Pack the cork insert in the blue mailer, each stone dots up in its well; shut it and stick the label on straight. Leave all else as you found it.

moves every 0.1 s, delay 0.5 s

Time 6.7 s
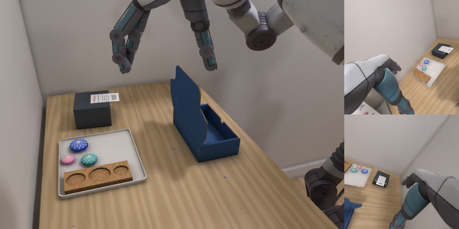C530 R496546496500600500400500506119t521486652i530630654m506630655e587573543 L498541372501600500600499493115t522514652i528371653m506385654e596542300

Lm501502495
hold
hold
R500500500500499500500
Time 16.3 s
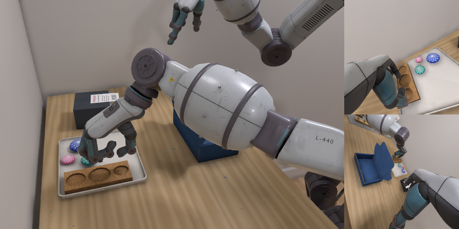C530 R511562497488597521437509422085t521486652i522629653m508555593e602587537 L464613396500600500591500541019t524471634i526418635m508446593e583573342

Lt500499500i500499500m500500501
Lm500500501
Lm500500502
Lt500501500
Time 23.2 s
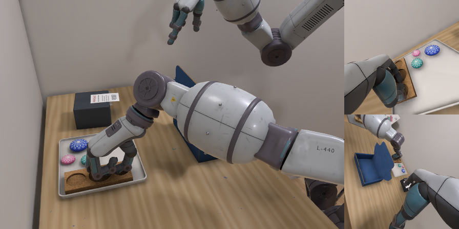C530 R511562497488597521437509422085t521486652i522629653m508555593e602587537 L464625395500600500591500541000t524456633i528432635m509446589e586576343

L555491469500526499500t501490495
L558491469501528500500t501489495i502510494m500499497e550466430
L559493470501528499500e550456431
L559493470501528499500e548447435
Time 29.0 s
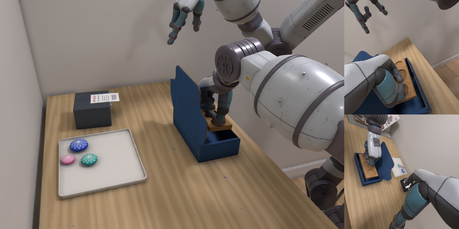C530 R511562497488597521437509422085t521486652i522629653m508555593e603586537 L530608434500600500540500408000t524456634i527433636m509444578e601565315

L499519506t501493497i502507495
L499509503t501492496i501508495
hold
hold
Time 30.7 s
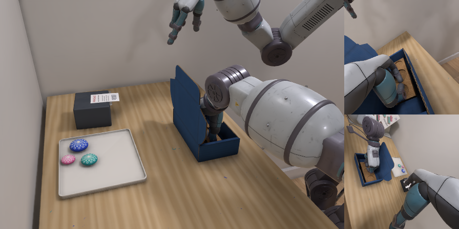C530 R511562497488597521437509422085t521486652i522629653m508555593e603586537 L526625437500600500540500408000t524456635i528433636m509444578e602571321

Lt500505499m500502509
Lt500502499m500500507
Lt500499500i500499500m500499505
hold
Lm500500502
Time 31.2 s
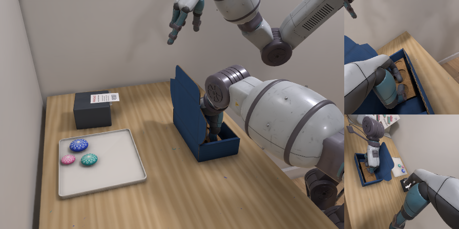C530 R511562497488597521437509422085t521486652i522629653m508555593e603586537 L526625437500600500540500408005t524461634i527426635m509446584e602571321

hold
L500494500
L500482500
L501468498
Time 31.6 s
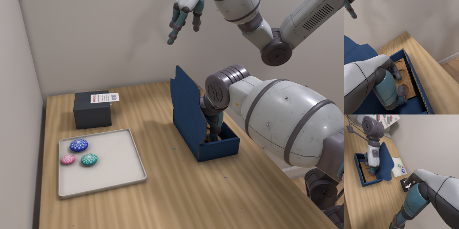C530 R511562497488597521437509422085t521486652i522629653m508555593e603586537 L526625437500600500540500408008t524462633i526421635m509446592e602571321

L503460493500499500500
L508461482
L516473464500498499500
L522486449500497499500
L525494441500497499500
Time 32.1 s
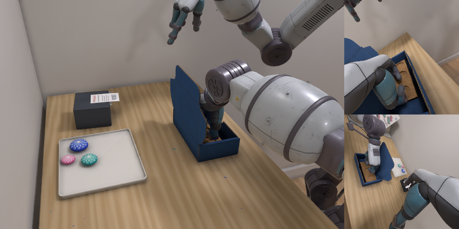C530 R511562497488597521437509422085t521486652i522629653m508555593e603586537 L526618436500600500540500408008t524462633i526421635m509446593e600569320

L526497440500497500500
L526498440500497500500
L521499441500497499500
L509499441500497499500
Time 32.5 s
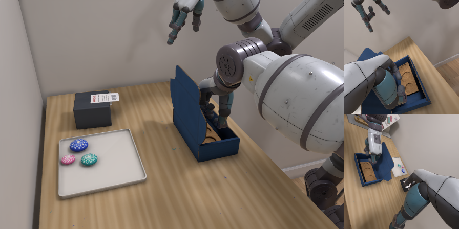C530 R511562497488597520437509422085t521486652i522629653m508555593e603586537 L532606423500600500543500410008t524462633i526421635m509446593e607559307

L491500446500497499500
L466500458
L447502471
L437502482e471526517
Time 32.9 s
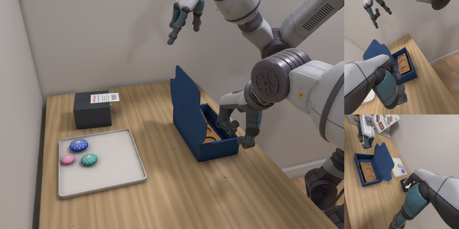C530 R511562497488597520437509422085t521486652i522629653m508555593e603586537 L542604398499600500547500412008t524462633i526421635m509446593e624538287

L435502491e465530523
L436502503e459534529
L438502514e455534535
L440503522
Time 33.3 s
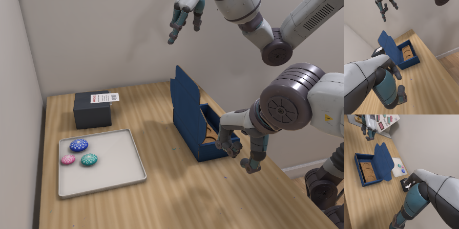C530 R511562497488597521437509422085t521486652i522629653m508555593e603586537 L531604379500600500549500413008t524462633i526421635m509446593e625530283

L439500526
L439502527
L439503527
L440502526
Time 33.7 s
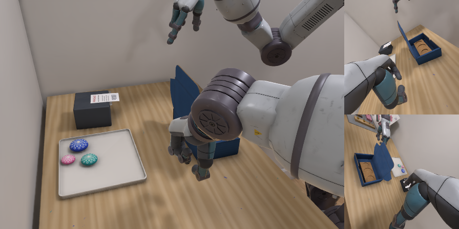C530 R511562497488597521437509423085t521486652i522629653m508555593e602587537 L505606379501600501549500413008t524462633i526421635m509446593e609543295

L440502526
L440502526
L440503527e452491553
L439503527
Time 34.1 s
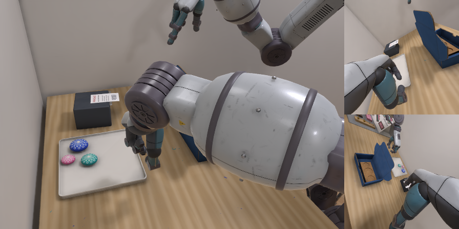C530 R511562497488597521437509423085t521486652i522629653m508555593e602587537 L479606390501600501549500413008t524462633i526421635m509446593e588552313

L442503525
L449509523
L459514518
L476520511
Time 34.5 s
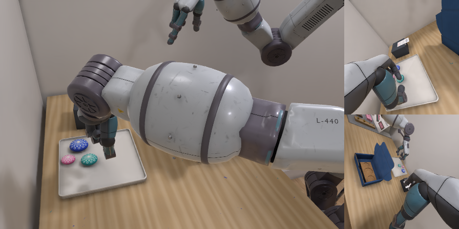C530 R511562497488597521437509423085t521486652i522629653m508555593e602587537 L454608400502600501549500413008t524462633i526421635m509446593e567551335

L492522504
L500517500
hold
hold
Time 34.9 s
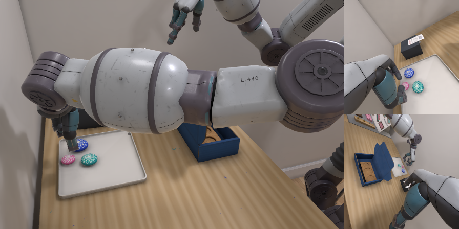C530 R511562497488597521437509423085t521486652i522629653m508555593e602587537 L433611409502600501549500413008t524462633i526421635m509446593e550543361

hold
hold
hold
hold
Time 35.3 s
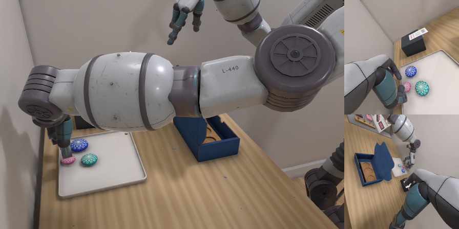C530 R511562497488597521437509422085t521486652i522629653m508555593e602587537 L431617410501600500549500413008t524462633i526421635m509446593e548543366

L499500500
L499500500
hold
hold
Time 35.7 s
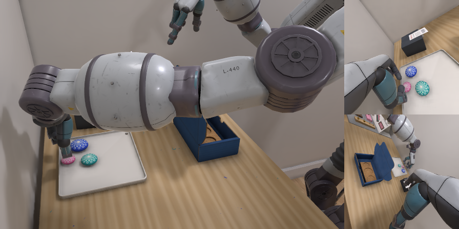C530 R511562497488597521437509422085t521486652i522629653m508555593e602587537 L431617410500600500549500413008t524462633i526421635m509446593e548543366

hold
hold
hold
hold
hold
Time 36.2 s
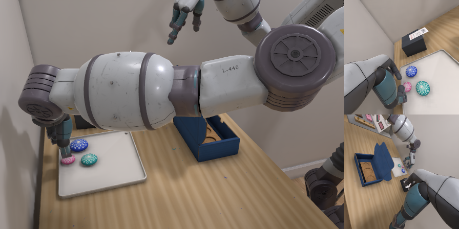C530 R511562497488597521437509422085t521486652i522629653m508555593e602587537 L431617410500600500549500413008t524462633i526421635m509446593e548543367

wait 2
L499508501t500504500i499497500
L499516502t500507500i499493500
L500519502t501510502i499490500
L500515500t500509500i499491500
L500513499
L500511500
L500507500
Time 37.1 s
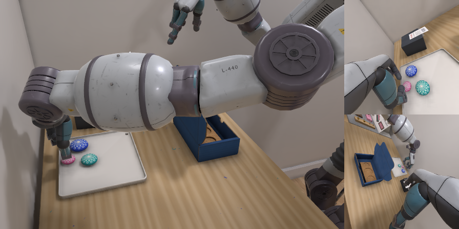C530 R511562497488597521437509422085t521486652i522629653m508555593e602587537 L430620410500600500549500413013t524465633i526419635m509446593e547543369

L500503499
hold
hold
hold
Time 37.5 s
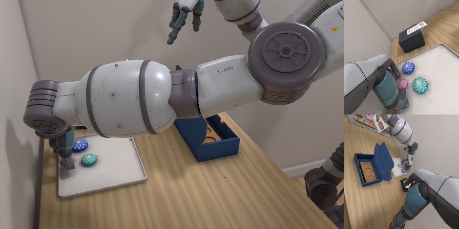C530 R511562497488597521437509422085t521486652i522629653m508555593e602587537 L431626410500600500549500413025t524474633i525410635m509446593e547543373

hold
hold
hold
hold
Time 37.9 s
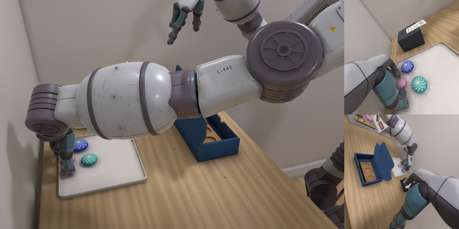C530 R511562497488597521437509422085t521486652i522629653m508555593e602587537 L431627410500600500549500413026t524474633i525410635m509446593e547543374

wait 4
Lt500499500i500501500
Lt500495500i500505500
hold
Li501505500
Lt501498500i501505500
Lt500498500i500505500
Lt500498500i500505500
Lt500501500i500501500
L500500500t500499499i500502499m500500498
Lm500500496
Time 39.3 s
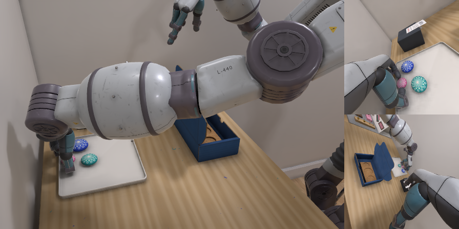C530 R511562497488597521437509422085t521486652i522629653m508555593e602587537 L431627410500600500549500413018t524469633i525415635m509446593e547543374

Lt501496499i501504499
L500494500m500500496
L500487500m500500497
L502476498t500496499i500504499m500500497
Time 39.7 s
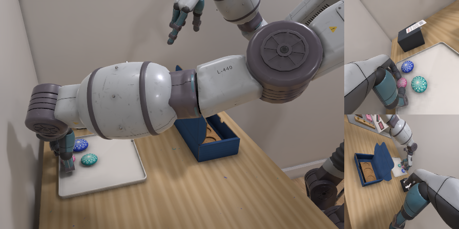C530 R511562497488597521437509422085t521486652i522629653m508555593e602587537 L431627410500600500549500413017t524469634i526418635m509446592e547543374

L507466497501499500500t500495498i501505498m500500497e511504465
L520471492501497500500i501506498m500500497e521512450
L533485487500494500500t500494498i501507498m500499497e532519443
L542495484500493500500i501508497m500499497e538522443
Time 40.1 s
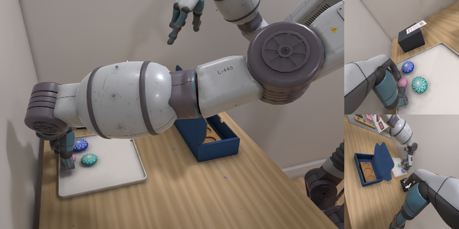C530 R511562497488597521437509422085t521486652i522629653m508555593e602587537 L431624410500600500549500413014t525467633i526420635m509446587e547543371

L548494481501492500500e543519440
L555494478502491499500t500493497m500500497e548515439
L560495477501491499500e551510440
L561493477501491499500e551503444
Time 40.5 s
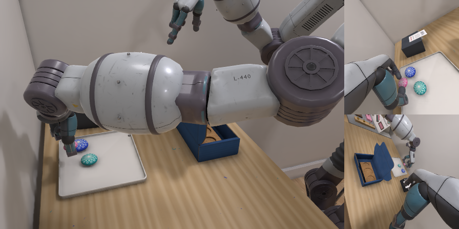C530 R511562497488597520437509422085t521486652i522629653m508555593e603587537 L438614407500600499553499415014t525467634i526419636m509445584e556548353

L561493476501490499500
L560495476501490499500i502509496m500499499
L559494476501491499500
L559494477501491499500
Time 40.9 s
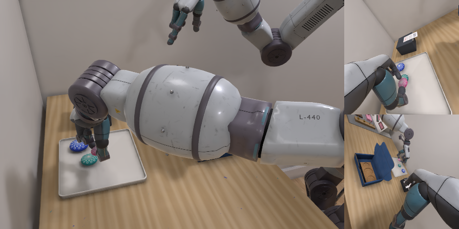C530 R511562497488597520437509422085t521486652i522629653m508555593e602587537 L460611399499600499563500423014t524467634i526419636m509445580e575554327

L560494476500490499500
L561495477500490499500
L561495483500492499500
L562496492501494499500
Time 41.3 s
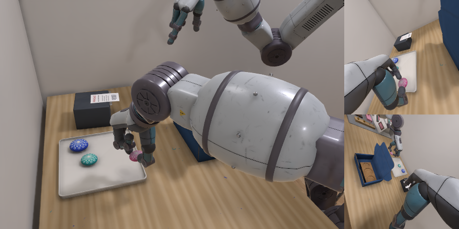C530 R511562497488597520437509422085t521486652i522629653m508555593e602587537 L485608389499600500574501432015t524467634i526419636m509444579e597552307

L562497504501496499500
L561498514500498499500
L557499525499500499500
L549499533497500499500
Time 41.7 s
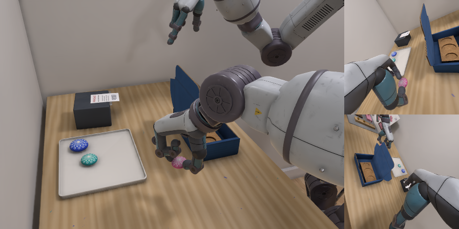C530 R511562497488597520437509422085t521486652i522629653m508555593e602587537 L510605380499600500582501443015t524467634i526419636m509444579e617542290

L526501541494500499500
L501502548492501500500e471559538
L484502554490501500500e456566552
L477502555489501500500e449561561
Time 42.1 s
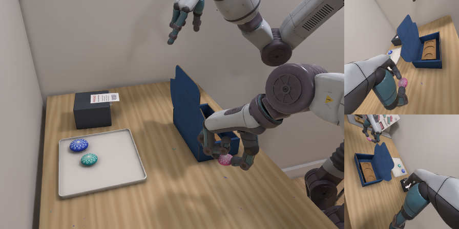C530 R511562497488597520437509422085t521486652i522629653m508555593e602587537 L536604385499600500584501446015t524467634i526419636m509444579e630533283

L475502556489501500500e447552566
L476503555489501501500e447542567
L479503549490501501500e455530560
L485508533493500501500e472518542
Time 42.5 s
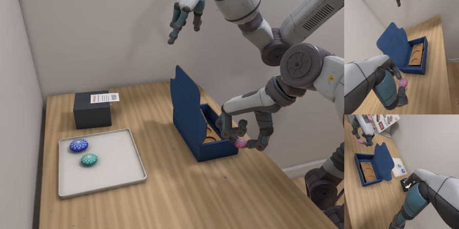C530 R511562497488597521437509423085t521486652i522629653m508555593e602587537 L540605404499599489584495446015t524467634i526419636m509444579e621554296

L491510518496500501500
hold
L500502501
L500500499
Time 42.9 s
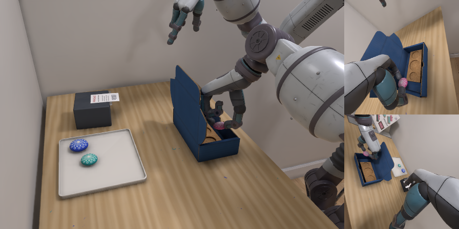C530 R511562497488597521437509423085t521486652i522629653m508555593e602587537 L531606425498597475583487446015t524467634i526419636m509444579e601572323

hold
hold
hold
hold
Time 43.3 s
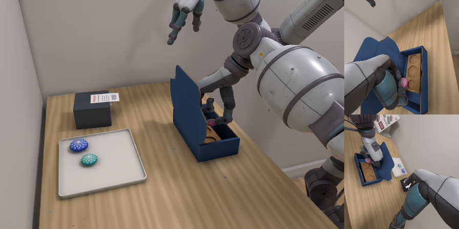C530 R511562497488597521437509422085t521486652i522629653m508555593e602587537 L528608430498596471584486447015t524467634i526419636m509444579e597574329

hold
hold
hold
hold
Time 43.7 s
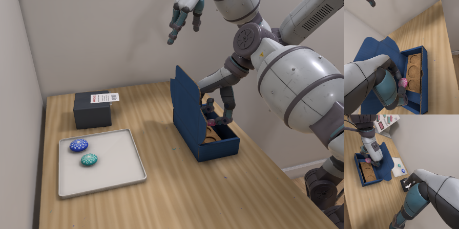C530 R511562497488597521437509422085t521486652i522629653m508555593e602587537 L528609430498596471584486447015t524467634i526419636m509444579e597574329

hold
hold
hold
hold
hold
hold
hold
Lt501493498
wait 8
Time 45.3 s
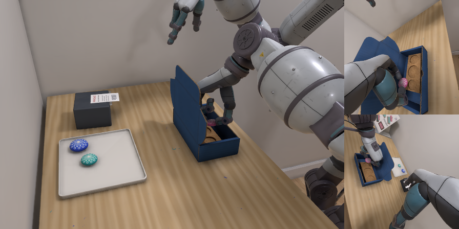C530 R511562497488597521437509422085t521486652i522629653m508555593e602587537 L528609430498596471584486447015t524467634i526420636m509444579e597574329

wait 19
L499512499
L498523499500499500500
L499529499
L499526500
L500521499
L500514500
L499506500
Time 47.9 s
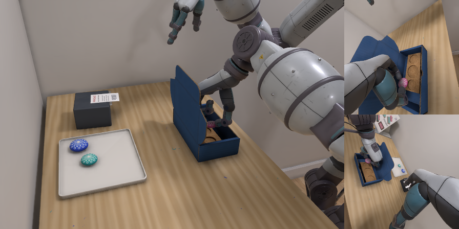C530 R511562497488597521437509422085t521486652i522629653m508555593e602587537 L528613429498596471584486447015t524467634i526420636m509444579e599575329

hold
hold
hold
hold
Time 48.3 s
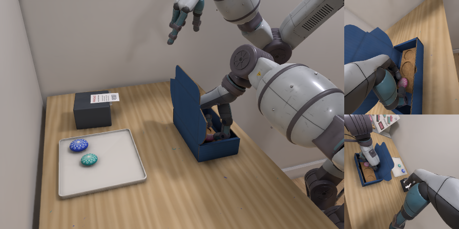C530 R511562497488597521437509422085t521486652i522629653m508555593e602587537 L528622429498596471584486448015t524467634i526420636m509444579e602577329

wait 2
Lt501494497i500506497
Lt500498499i500502499
Lt500501500i501500500
Li500499500
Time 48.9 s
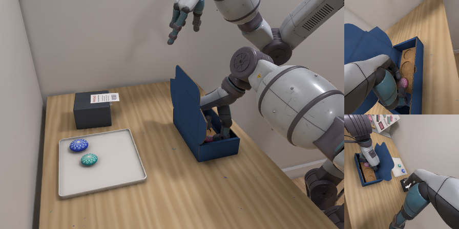C530 R511562497488597521437509422085t521486652i522629653m508555593e602587537 L527622429497596471584487448015t524468635i526420635m509444579e602577329

Lt500501500
Lt500502500i500498500
Lt500503500i500496501
Lt500502500i500495501
Li499495501
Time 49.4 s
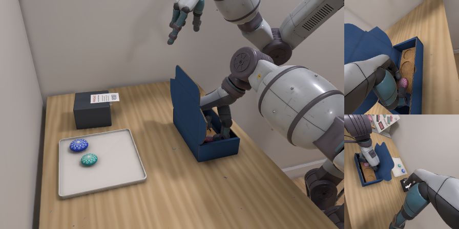C530 R511562497488597521437509422085t521486652i522629653m508555593e602587537 L527622429498596471584486448016t524468635i526420635m509444579e602577329

L500500500t500499500
L500499500i499496501
L500488500
L500474499
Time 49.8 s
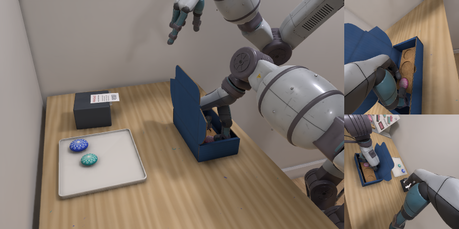C530 R511562497488597521437509422085t521486652i522629653m508555593e602587537 L528622429498596471584486448019t524471635i526419635m509444579e602577329

L503462492501500500500i500501500m500501505e492487489
L508460482503500500500t500499499m500500507
L516471465507500499500m500500507
L524486449510499498500t500499499m500500507
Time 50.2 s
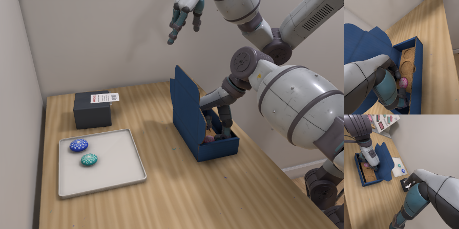C530 R511562497488597521437509422085t521486652i522629653m508555593e602587537 L528622429498596471584486448021t524470635i526414635m509444579e602577329

L527494442512499499500m500501506
L526496443512500499500m500501505
L519498445511500499500m500501503e546433439
L508499444510500498500
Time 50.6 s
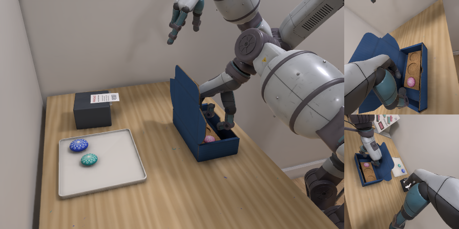C530 R511562497488597520437509422085t521486652i522629653m508555593e602587537 L530607425497597474584488447020t524470634i525415636m509444584e603570319

L487499449509500499500m500500501
L462501460
L444503472502499499500
L436502482
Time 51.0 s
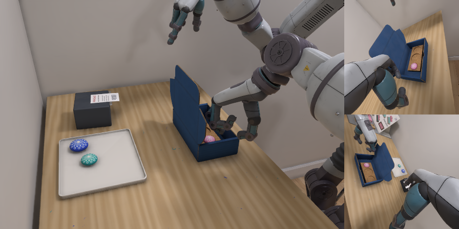C530 R511562497488597520438509422085t521486652i522629653m508555593e602587537 L540604402499600490584496446018t524469633i525415635m509445591e625549292

L436501495
L439501510
L441502523
L442502531
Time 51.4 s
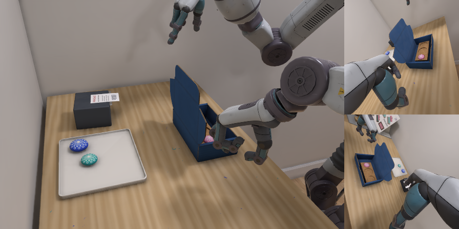C530 R511562497488597521437509422085t521486652i522629653m508555593e603587537 L532604384499600500584500446018t524469633i525415635m509446593e627534284

L443502534
L443501534
L444502534
L444502534
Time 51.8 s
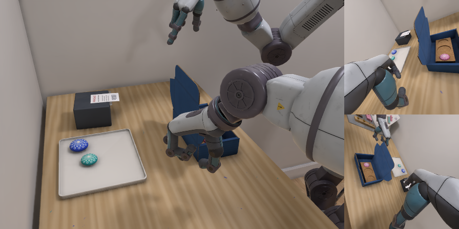C530 R511562497488597521437509423085t521486652i522629653m508555593e602586537 L506605383501600501584500446018t524469633i525415635m509446593e611548296

L444502535
L444502534e455500549
L444502534e456495550
L444502534
